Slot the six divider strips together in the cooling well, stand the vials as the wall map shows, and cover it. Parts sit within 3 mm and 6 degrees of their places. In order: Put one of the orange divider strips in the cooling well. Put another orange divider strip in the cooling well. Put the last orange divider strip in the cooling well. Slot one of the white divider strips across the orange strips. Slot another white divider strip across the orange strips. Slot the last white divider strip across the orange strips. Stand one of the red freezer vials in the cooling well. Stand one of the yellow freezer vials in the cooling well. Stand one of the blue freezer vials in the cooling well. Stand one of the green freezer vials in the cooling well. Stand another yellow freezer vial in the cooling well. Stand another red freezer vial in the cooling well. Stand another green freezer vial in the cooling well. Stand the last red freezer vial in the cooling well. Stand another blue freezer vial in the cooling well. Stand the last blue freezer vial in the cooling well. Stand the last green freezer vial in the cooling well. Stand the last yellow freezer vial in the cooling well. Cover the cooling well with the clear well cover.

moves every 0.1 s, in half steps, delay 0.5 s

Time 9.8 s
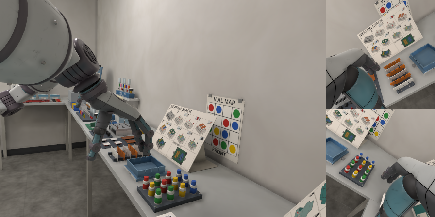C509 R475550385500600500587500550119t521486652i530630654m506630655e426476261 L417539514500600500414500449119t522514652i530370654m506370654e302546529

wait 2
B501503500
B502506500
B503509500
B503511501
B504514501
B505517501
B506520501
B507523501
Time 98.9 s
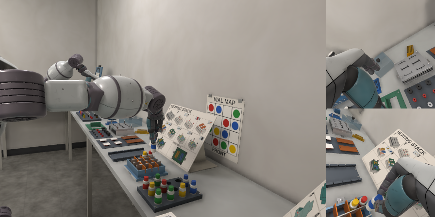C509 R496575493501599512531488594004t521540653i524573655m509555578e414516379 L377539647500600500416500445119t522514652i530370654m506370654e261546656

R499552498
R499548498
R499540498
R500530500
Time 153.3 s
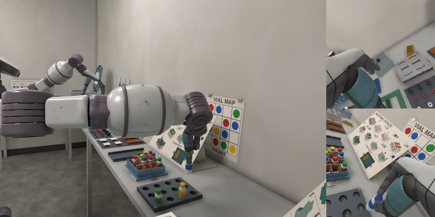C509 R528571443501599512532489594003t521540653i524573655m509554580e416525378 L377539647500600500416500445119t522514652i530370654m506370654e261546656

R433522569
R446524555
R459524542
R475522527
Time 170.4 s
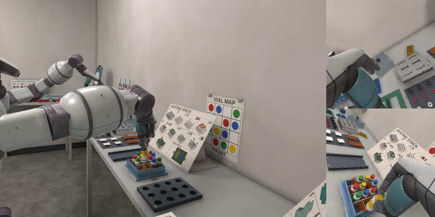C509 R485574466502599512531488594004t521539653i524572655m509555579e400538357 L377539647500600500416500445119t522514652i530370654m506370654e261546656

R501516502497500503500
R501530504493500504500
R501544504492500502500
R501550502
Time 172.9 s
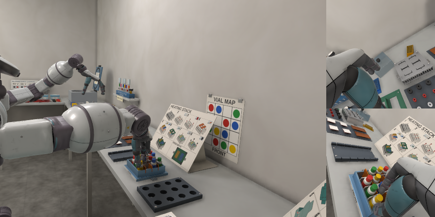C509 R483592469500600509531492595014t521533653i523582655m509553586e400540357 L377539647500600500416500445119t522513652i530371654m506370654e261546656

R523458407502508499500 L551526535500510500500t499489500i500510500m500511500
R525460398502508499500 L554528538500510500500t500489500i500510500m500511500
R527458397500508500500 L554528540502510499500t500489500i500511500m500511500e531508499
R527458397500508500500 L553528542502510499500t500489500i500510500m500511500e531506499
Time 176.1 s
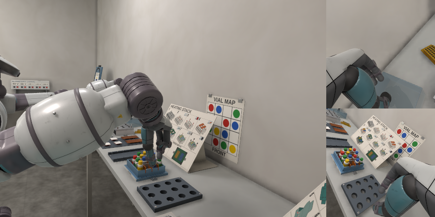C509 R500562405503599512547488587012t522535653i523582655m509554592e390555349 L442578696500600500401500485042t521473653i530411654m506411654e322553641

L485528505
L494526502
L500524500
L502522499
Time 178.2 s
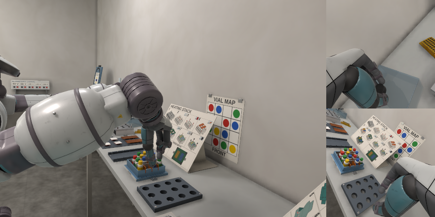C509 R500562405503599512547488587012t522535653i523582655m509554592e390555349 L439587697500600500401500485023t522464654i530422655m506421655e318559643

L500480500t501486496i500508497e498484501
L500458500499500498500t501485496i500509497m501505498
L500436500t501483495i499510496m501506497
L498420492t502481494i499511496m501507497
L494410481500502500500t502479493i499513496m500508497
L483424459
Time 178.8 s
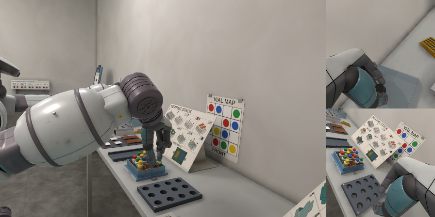C509 R500562405503599512547488587012t522535653i523582655m509554592e390555349 L439587697500600500401500485020t522463653i530423654m505421654e318559643

L469452428501504502500e445502525
L460478404e428522533
L459486394498504501500e429526528
L464486390498504501500e439520521
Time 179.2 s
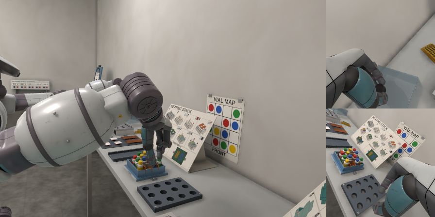C509 R500562405503599512547488587012t522535653i523582655m509554592e390555349 L439574696500600500401500485019t522462653i530424654m506421654e319551643

L468486389498504501500e455512516
L469488388498504501500e462512512
L474488389496504501500e475508508
L478486388496506501500e485504505
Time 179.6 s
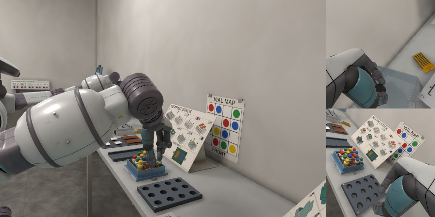C509 R500562405503599512547488587012t522535653i523582655m509554592e390555349 L433565681500600501401500487018t522461652i530423654m505421654e306554648

L483488386e494502502
L491490383498504501500e504500499
L497492384498504501500e517498495
L504492386499506503500e527498492
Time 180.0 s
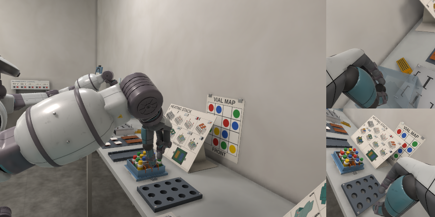C509 R500563405503599512547488587012t522535653i523582655m509554592e390555349 L427562661500600501401501489018t522461652i530423654m505421654e299556651

L512494385e538496488
L519496387498504501500e546496486
Re497494499 L526496387498504501500e553496481
L529496391498504501500e558494478
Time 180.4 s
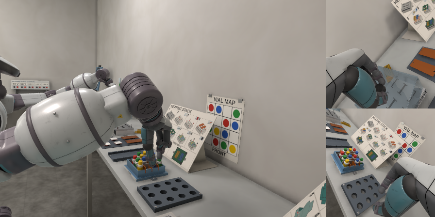C509 R500562405503599512547488587012t522535653i523582655m509554592e390555349 L424560636501600500400501492018t522461652i530423654m505421654e298556651

L533498389498504501500e566492471
L538502392498504501500e570494468
L542500393500506500500e574492462
L545502394e572492461
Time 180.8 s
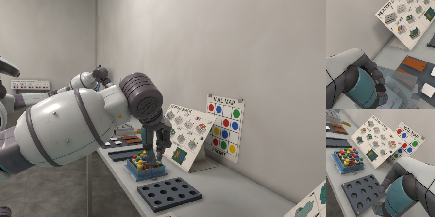C509 R500562405503599512547488587012t522535653i523582655m509554592e390555349 L426559615500600500400500495018t522461652i530423654m505421654e304556649

L545502396500504500500
L546504398500504500500
L548504397499504498500
L550504397499504498500e569490447
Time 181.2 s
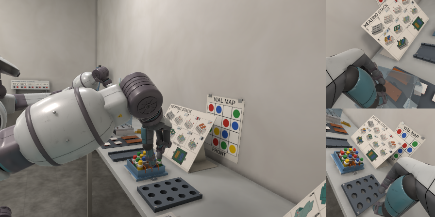C509 R499562405503599512547488587012t522535653i523582655m509554592e390554348 L433559593500600499400499498018t522461652i530423654m505421654e317554644

L550506397500504500500
L550504399500504500500
L550504397499504498500
L550506399499504498500e565490432
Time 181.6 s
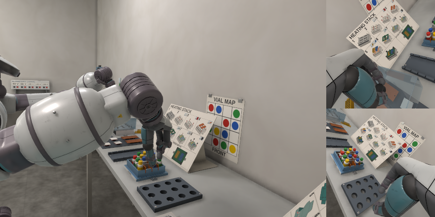C509 R500562405503599512547488587012t522535653i523582655m509554592e390554348 L443559569499600500400499501018t522461652i530423654m505421654e336553632

L550506399499504498500e562486429
L553504400499504498500e562486422
L552506398499504498500e557490421
L550508399500504500500t501481494m501509496e554490418
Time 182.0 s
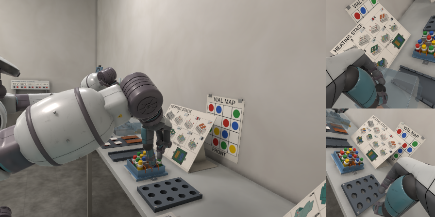C509 R500562405503599512547488587012t522535653i523582655m509554592e390554348 L452561551499600500400499503018t522461652i530423654m505421654e347551622

L552506398499504498500e551484415
L552504398499504498500e543454417
L551508400499504498500e531424425
L550506405e524406423
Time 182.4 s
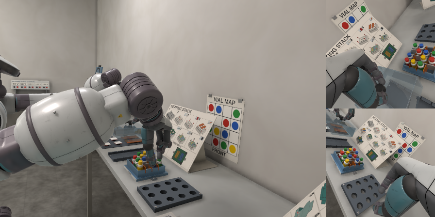C509 R500562405503599512547488587012t522535653i523582655m509554592e390554348 L463562530499600499400499506018t522461652i530423654m505421654e360548608

L547506410499502498500e521410418
L543502422499502498500e515424420
L535502437e512450431
L524500457499502498500e510478451
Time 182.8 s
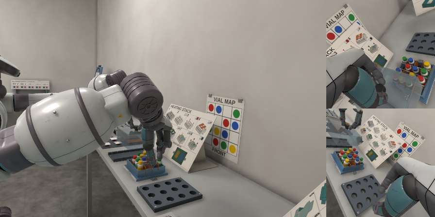C509 R500563405503599512547488587012t522535653i523582655m509554592e390554348 L475564507498600499400498510018t522461653i530424654m505421654e372539586

L515502474
L509498489
hold
L502498499
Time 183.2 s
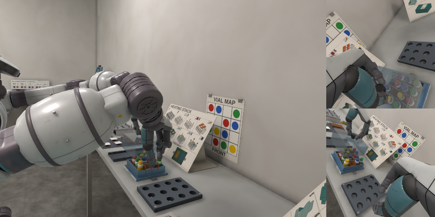C509 R500563405503599512547488587012t522535653i523582655m509554592e390554348 L483565491498600500401498511018t522461653i530424654m505421654e376527573

L500498500
hold
L499504503499502496500
L495516506500506492500
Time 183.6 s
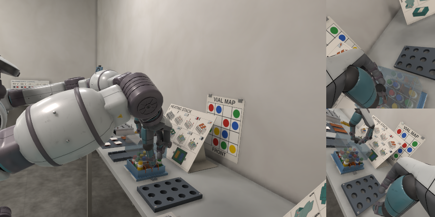C509 R500563405503599512547488587012t522535653i523582655m509554592e389554348 L487566484498600500401498512018t522461653i530424654m505421654e377524565

L494526506500508492500
L497526503
L500524500
L502524499
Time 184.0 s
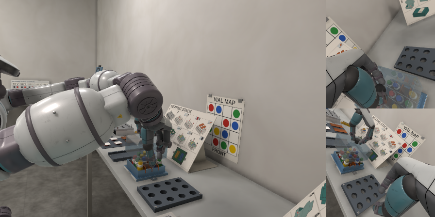C509 R500563405503599512547488587012t522535653i523582655m509554592e389554348 L487566484499600499401499512018t522461653i530424654m505421654e377525566

L499524498
L498522501
L498522501e501502502
L500528500
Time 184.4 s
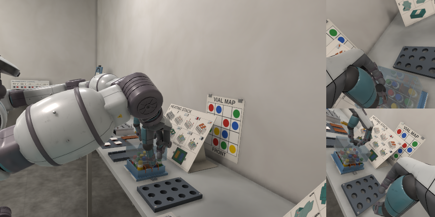C509 R500562405503599512547488587012t522535653i523582655m509554592e389554348 L487570485503600499401503516018t522461653i530424654m505422654e377527570

L500530500
L500530500
L500524500
L500518500
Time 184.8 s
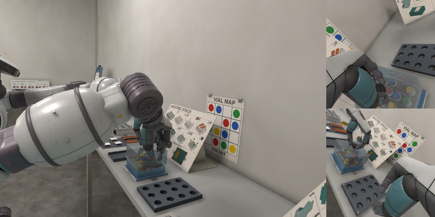C509 R500562405503599512547488587012t522535653i523582655m509554592e389554348 L487576484503600499401503516018t522461653i530424654m505422654e377530571

L500508500
L500504500
hold
hold
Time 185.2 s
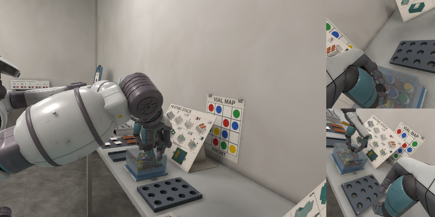C509 R500562405503599512547488587012t522535653i523582655m509554592e390554348 L487581484503600499401503516018t522461653i530424654m505422654e377532571

hold
Lt501485496i499510497m501507498
Lt500495499i500503499m500502499
Lt500501500i500499500m500499500
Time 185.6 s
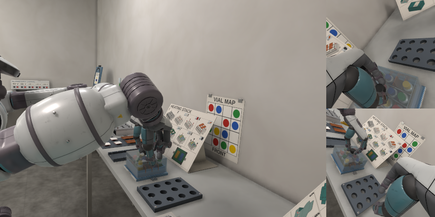C509 R500562405503599512547488587012t522535653i523582655m509554592e390554348 L487584484503600499401503516018t522461653i530424654m505422654e378534571

hold
Lt500501500i500499500m500499500
L500502500
Lt500502500i500497500m500497500
Lt500505500i500494500m500495500
Lt500505500i500494500
Lt500503500m501498500
L500498500
L500488500
L498478501
L492464500
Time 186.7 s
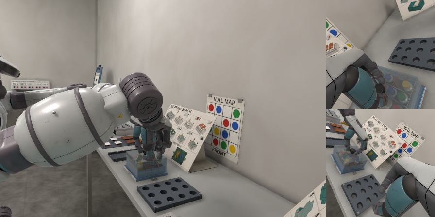C509 R500562405503599512547488587012t522535653i523582655m509554592e390554348 L487584484503600499401503516030t521467653i530418654m505416654e378534571

L484454503t500502500i500498500m500498500e492470509
L466444506t500506500i500495500m500495500e486462523
L448442508t500509500i500492500m500492500e481458533
L440444510e478462538
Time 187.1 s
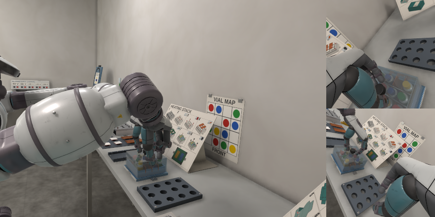C509 R500562405503599512547488587012t522535653i523582655m509554592e390554348 L487583484503600499401503516033t521468653i530415654m506415654e378534571

L444446509e479464534
L455458510
L466464506
L476480503
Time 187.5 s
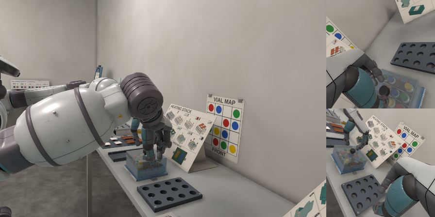C509 R500563405503599512547488587012t522535653i523582655m509554592e389554348 L482573485503600499401504516040t521472653i530412654m506411654e375527576

L485486500
hold
hold
hold
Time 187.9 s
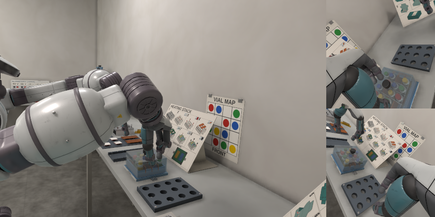C509 R500562405503599512547488587012t522535653i523582655m509554592e389554348 L472563487504600499401504516050t521477653i530407654m506407654e371521582

hold
hold
hold
hold
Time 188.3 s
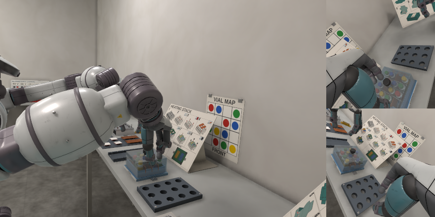C509 R500562405503599512547488587012t522535653i523582655m509554592e389554348 L469560487503600499401504516050t521477653i530407654m506407654e370520583

hold
hold
hold
hold
